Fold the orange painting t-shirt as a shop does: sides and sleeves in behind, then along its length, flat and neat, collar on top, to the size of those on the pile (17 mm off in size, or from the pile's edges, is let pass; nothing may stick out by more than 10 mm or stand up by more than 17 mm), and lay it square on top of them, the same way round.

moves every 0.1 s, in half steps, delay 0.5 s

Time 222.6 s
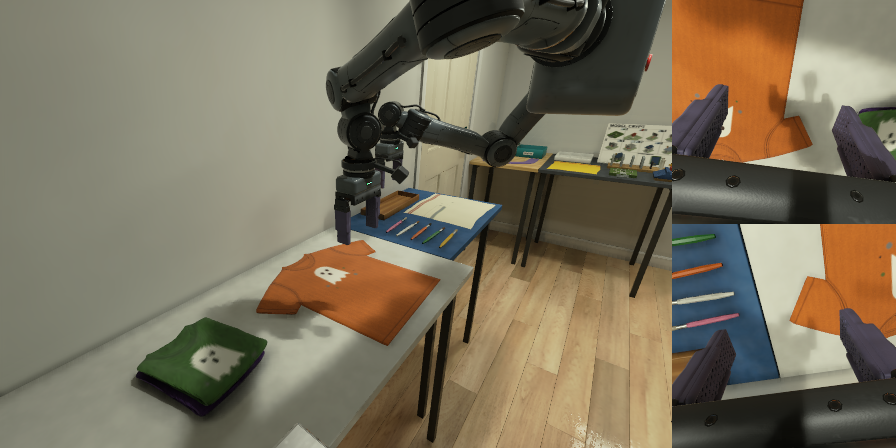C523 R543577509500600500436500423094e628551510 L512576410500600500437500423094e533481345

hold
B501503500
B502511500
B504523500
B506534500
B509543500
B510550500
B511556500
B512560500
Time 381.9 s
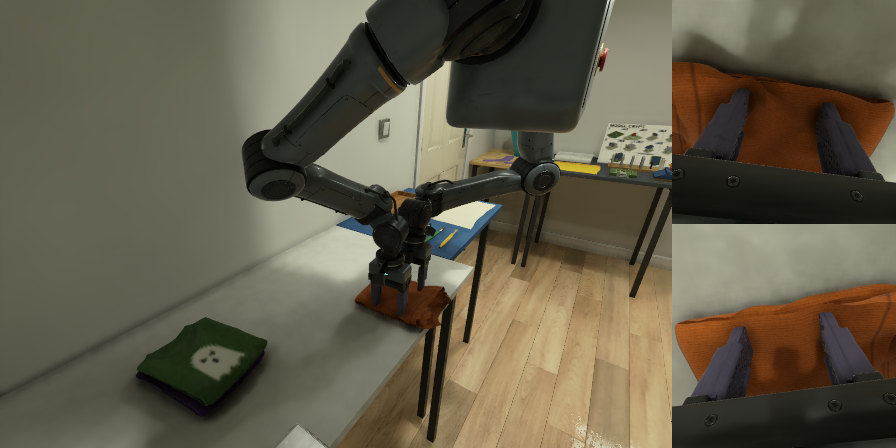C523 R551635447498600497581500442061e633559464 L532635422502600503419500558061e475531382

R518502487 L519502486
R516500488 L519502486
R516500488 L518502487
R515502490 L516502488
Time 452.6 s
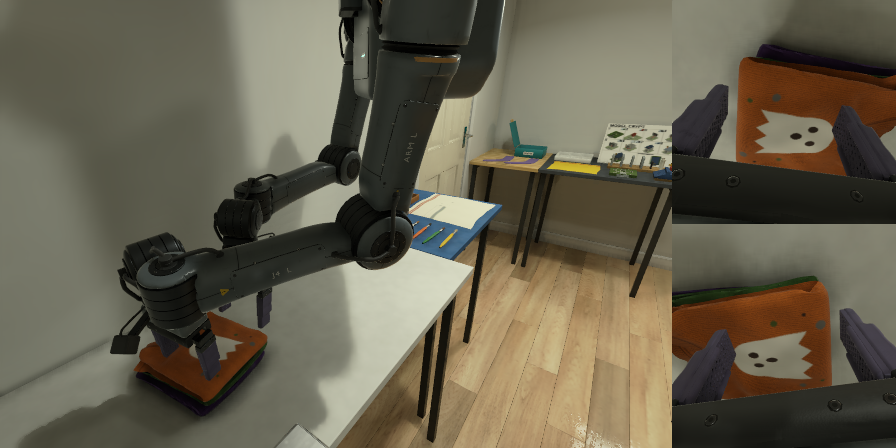C523 R450611388491599495589506455094e503550464 L434611357499599511411494546094e514551361

R500500500500500500492 L501500501500500500492
R505500506 L507502505
R511502512500500500482 L514504509500500500482
R513504515499500499500 L516506512499500499500
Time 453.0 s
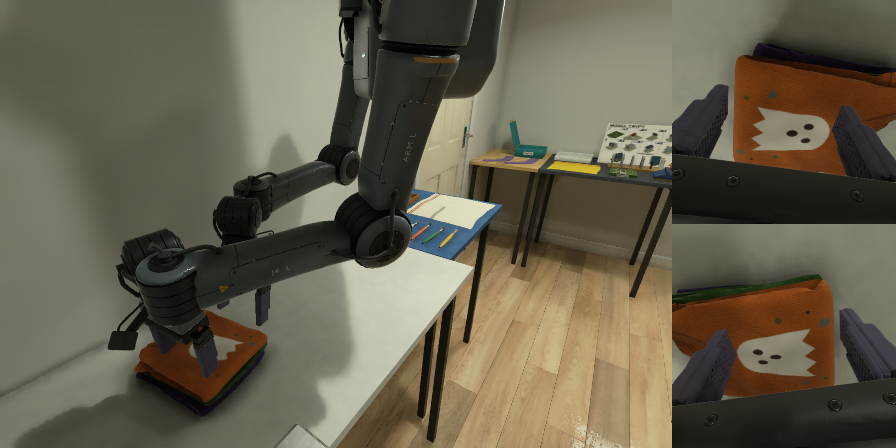C523 R449610388490599496589507455094e502550464 L433610358498599511411493545094e513551362

R513504515499500499470 L516506512500500497471
R515502514 L519508512500500497500
R516504515499500499483 L520510514497500497485
R517506517 L519510512497500497500
R515504516500500497483 L518512514499500496483
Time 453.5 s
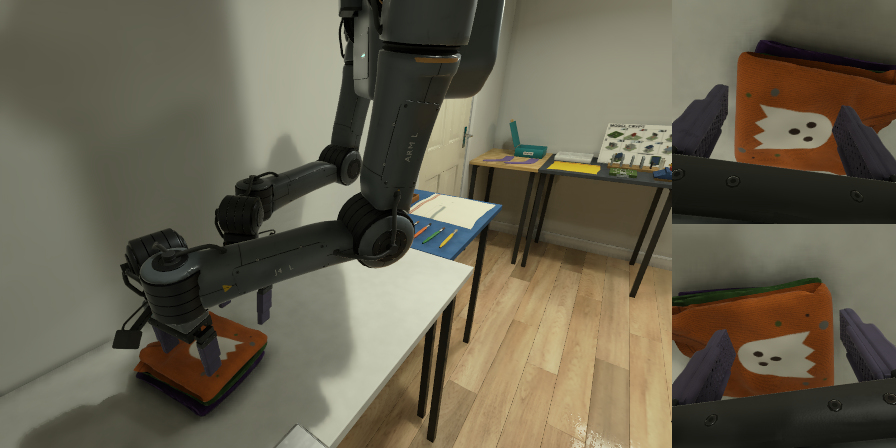C523 R450610389490599496589507455094e503550465 L435611359498599511411493545094e515551362

R513504515 L516516512
R512506511499500499485 L514516509497500497486
R511506506 L510516505
R507506505499500499500 L505518503500500497500
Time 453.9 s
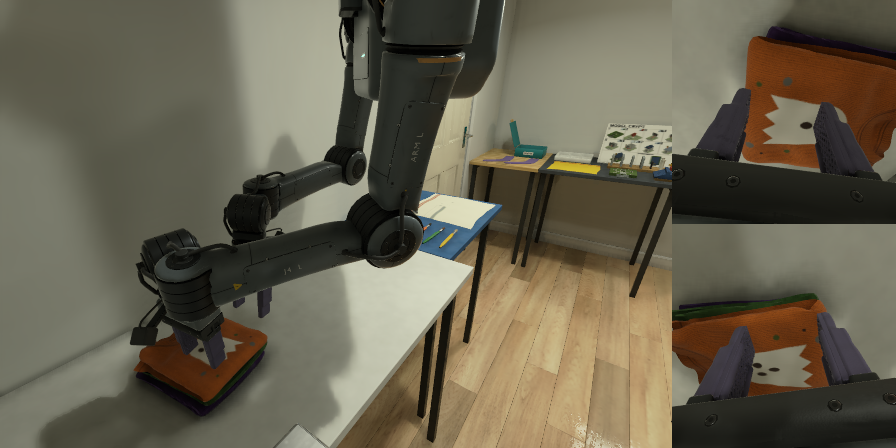C523 R453611393491599495589506455051e507551468 L439613362500600510411496545051e518552362

R506506500 L504520502
R504506502500500497500 L501520501
R503506500500500497500 L501520499
R504506499499500499500 L500520500
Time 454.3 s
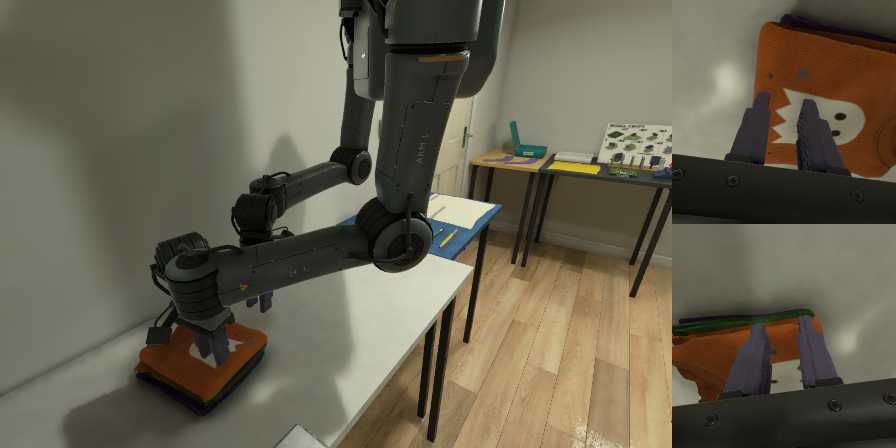C523 R456612396492600494589504455022e511552471 L443616364503600508411499545022e521552360

R503506500499500499500 L500518500
R501504501 L500518500
R501504499499500499500 L500516500
R501504499 L500514500
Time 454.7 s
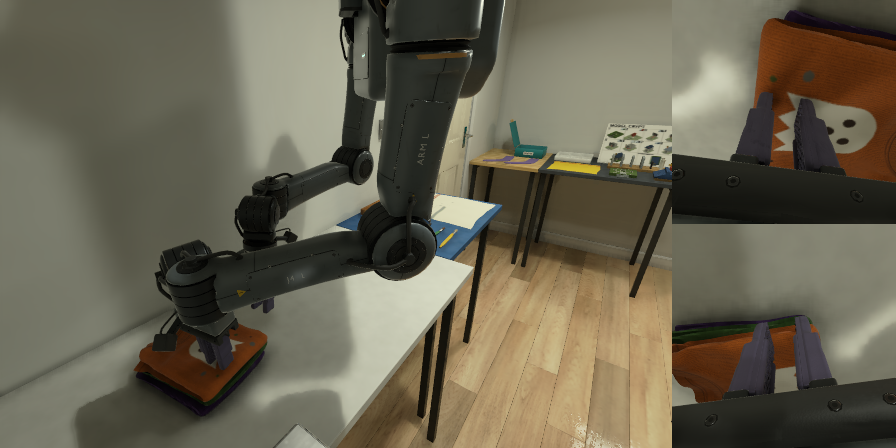C523 R458614397494600494589503455022e512552471 L443620365504600508411500545022e521553354

L503512500
hold
hold
hold
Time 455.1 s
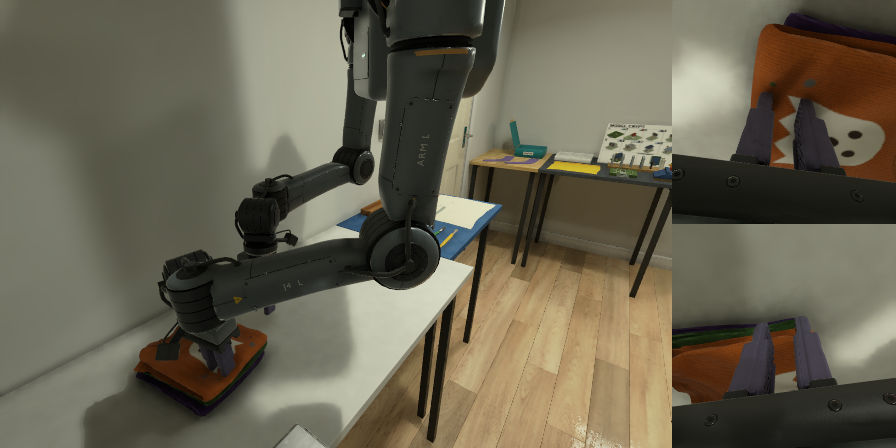C523 R458615397495600493589501455022e512552471 L443624365504600508411500545022e521552349

hold
hold
hold
hold
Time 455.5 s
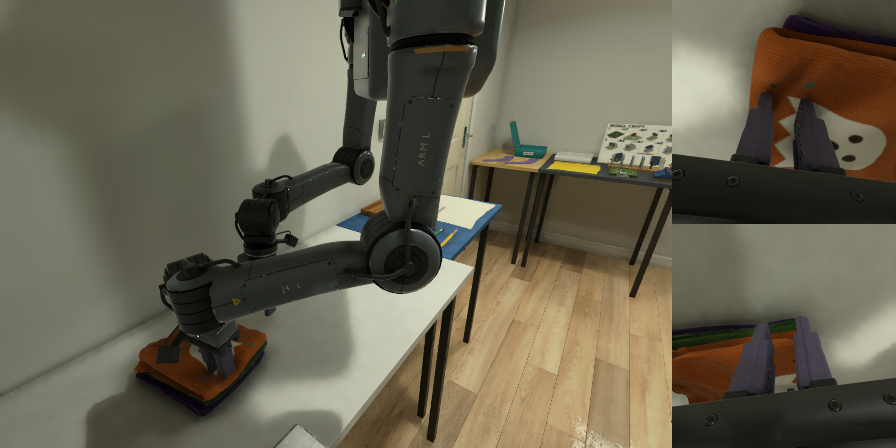C523 R459615396495600492589501455022e512552471 L443625365503600508411499545022e521552347

R500502500 L503500500
L501490501
R501502499 L501484501
R501502499 L500478500
R501502499 L500478500
R501502499 L500480500
R500502497 L500480500
R500504494 L500484497500500500508
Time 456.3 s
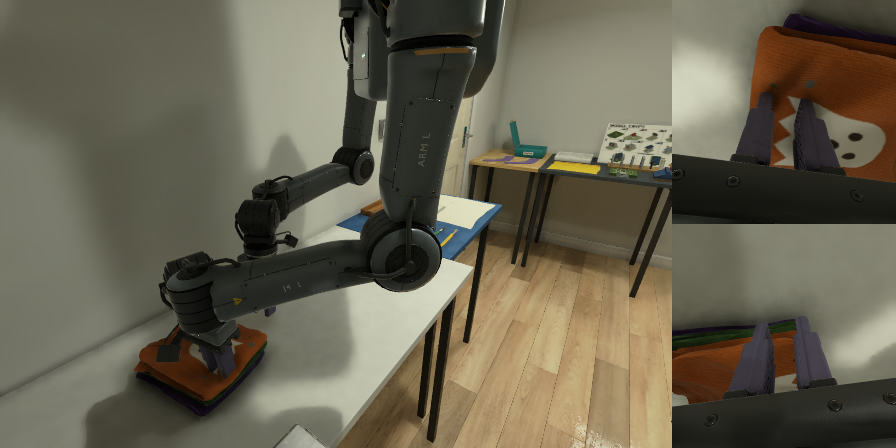C523 R459616396495600492589501455022e512552471 L443624365504600508411500545022e521553349

R498502489 L496486493
R494502481 L491488484499500501514
R487502471 L483488475
R482500462 L478490466501500501508
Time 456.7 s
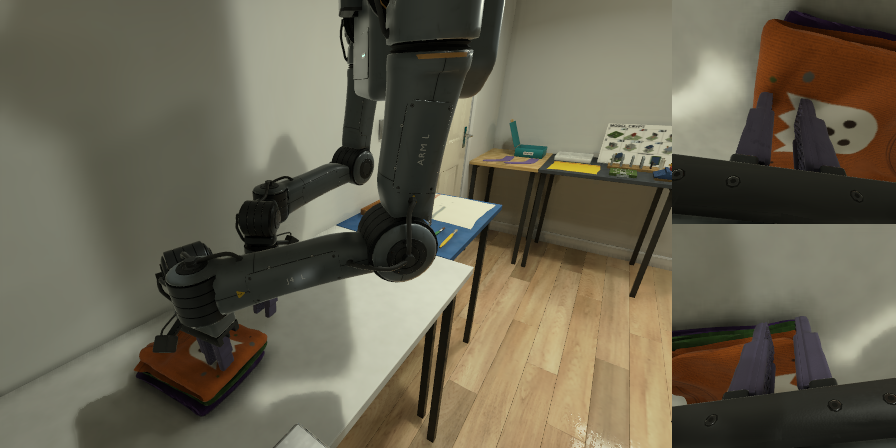C523 R459616396495600492589501455022e512552471 L443619365504600508411500545022e521553355

R476500455 L473490460
R476502452 L472492453500500500507
R476500452 L469490453500500503500
R478500458499500499500e463482461 L474492459
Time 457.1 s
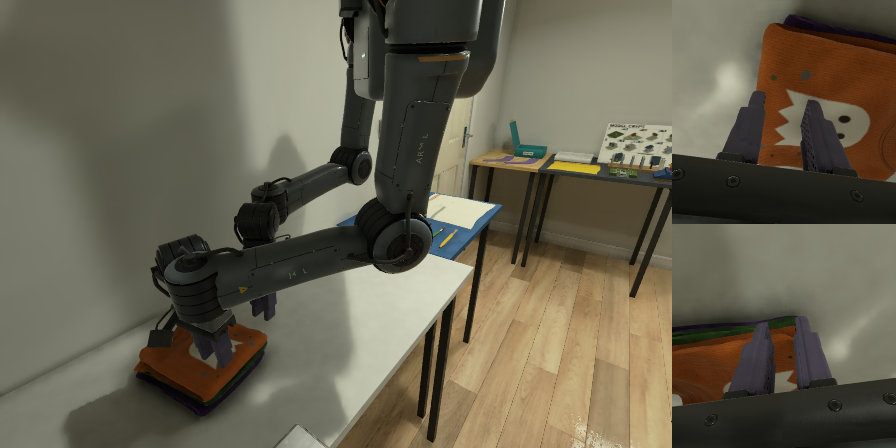C523 R458617394495600492589501455022e510552470 L443616363503600508411499545036e520552359

R487500474e463484477 L484496476
R496500493500500500500e468488494
R500500503e472490501
Re469488501
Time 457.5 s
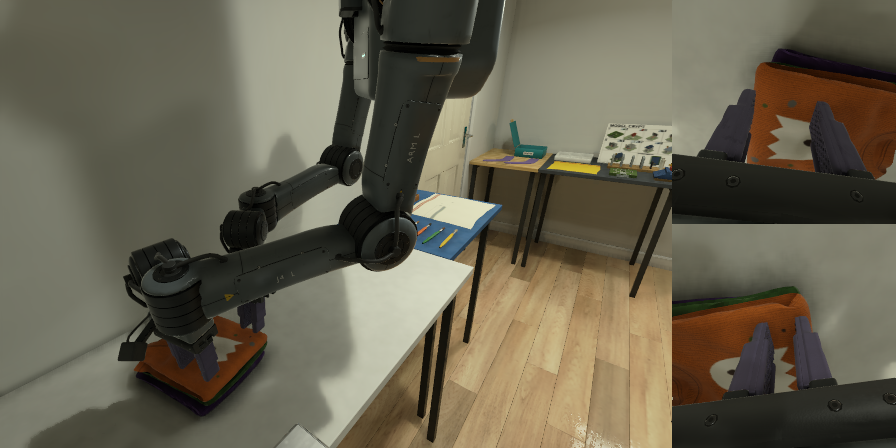C523 R454617384495600493589501455022e503550462 L437614354503600509411498545051e514551360

Re467486500 L500500497500500500507
R496502493 L494498490e500500503
R492502483 L487494479501500501515e496500501
R492502483 L488492481e493498501
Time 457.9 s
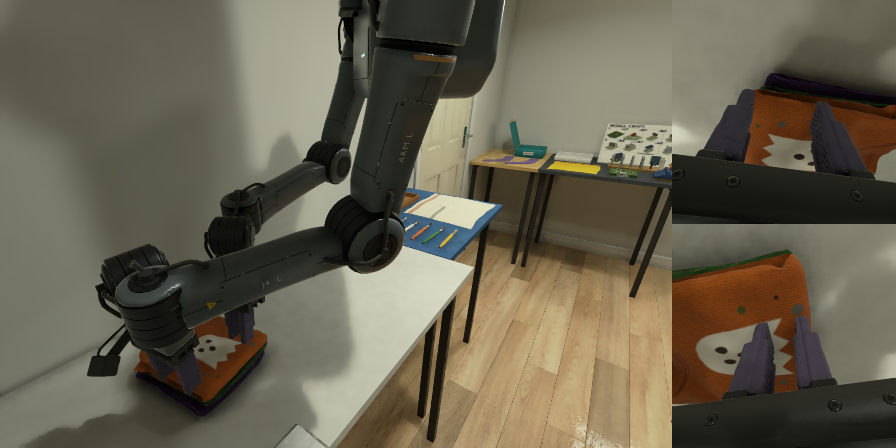C523 R451617378496600492589500455022e495546456 L433613349501600509411497545051e510551358

R495504491 L491492490501500501524
R499512499 L493494498
R500516500 L492494500499500501507
R499516499 L492494500
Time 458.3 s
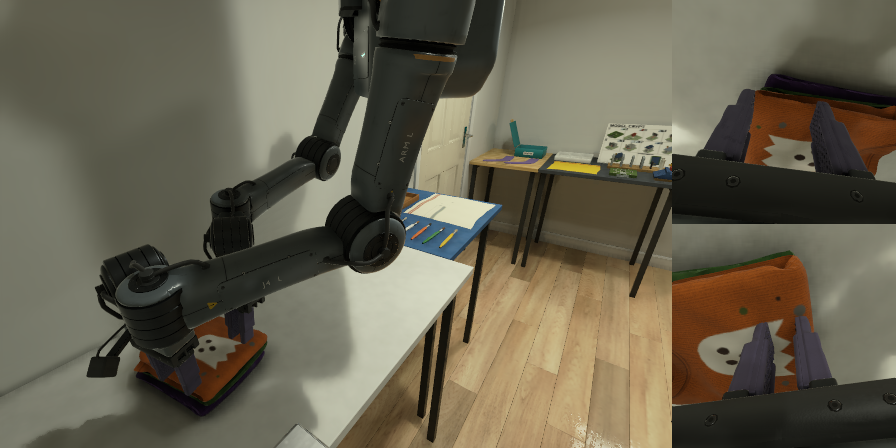C523 R450617378496600492589500454022e489544456 L433613348502600509411497545051e510551358

R499518499 L493496501501500501506
R500518500 L493496504
R500518500 L493496504500500500506
R501520501 L493496504
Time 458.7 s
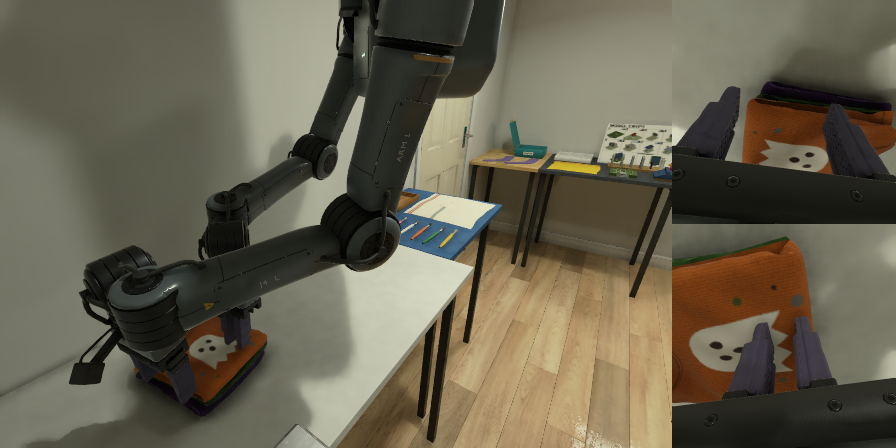C523 R449619375496600492589500455022e487542454 L430611345501599510411496545075e508550358

R500518500 L493496504
R499512501 L496498504
hold
hold
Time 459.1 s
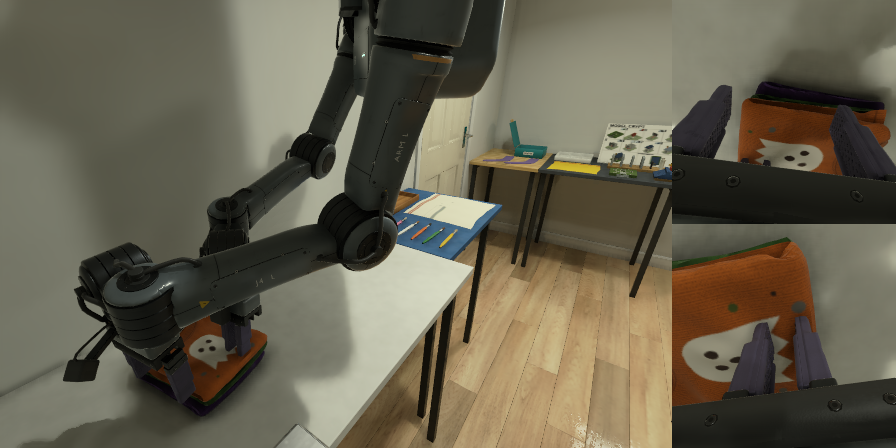C523 R449623375496600492589500455022e486542453 L429610345500599510411495545088e507550358

hold
hold
hold
hold
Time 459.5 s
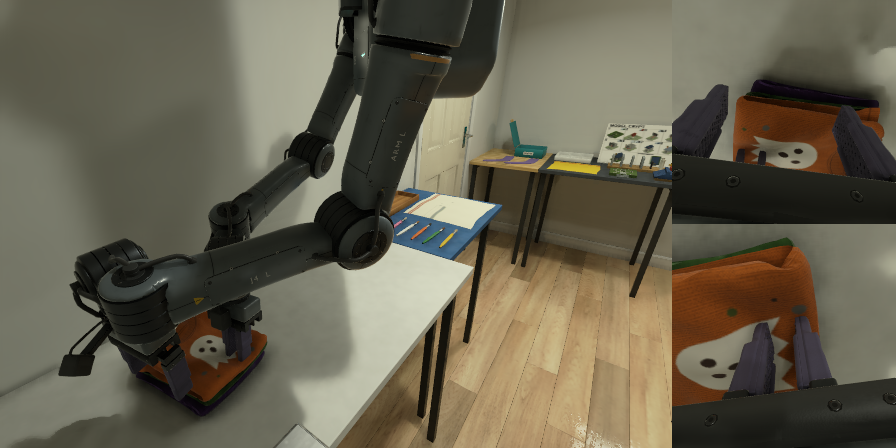C523 R449625375496600492589500455022e485541453 L427609346500600510411495545094e506550358

R501500501
R501492501
R500488503
R500482503 L499498501
R501478501e498500504
R500478500500500500505 L499498501501500501500
R497476500 L497496500
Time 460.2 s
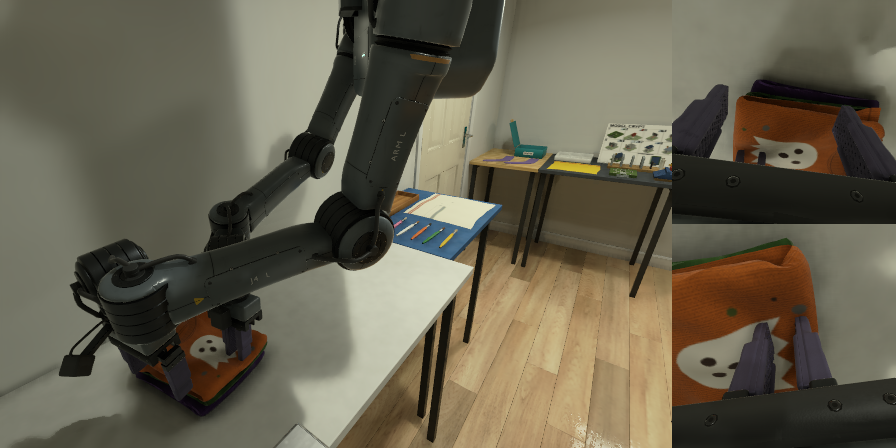C523 R449625375496600492589500455022e485541453 L427609346500600510411495545094e506550358

R500476503501500501517 L497496503
R497474508503500503500 L494496505500500503500
R491474514503500506529 L494494508501500504500
R486474520503500506500 L489492512
